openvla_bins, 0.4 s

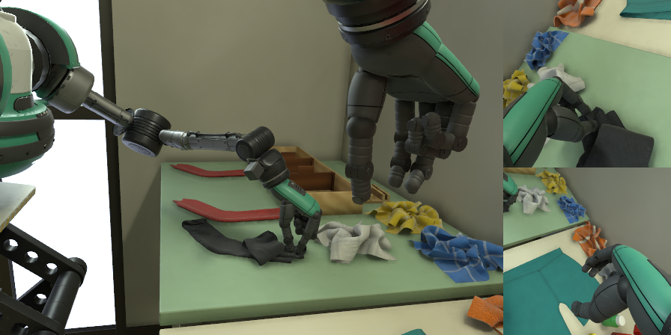R 117 11 354, -5 96 27, 78 -13 62, 49, tips 15 15 125, 23 79 126, 6 79 126, -10 40 66, -22 39 59. L 89 159 804, -9 96 26, -98 -13 17, 0, tips 15 -37 125, 18 -51 125, 6 -44 69, -10 -40 61, -21 -40 55. Base. Camera 377, 4 -96 -26

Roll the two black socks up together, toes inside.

128 128 128 128 128 128 131 128 128 128 128 128 128 128 128 128 128 128 128 128 128 128 126 122 127 128 128 128 1 128 128 128 128 128 128 128 128 124 128 127 126 127 128 126 128 128 128
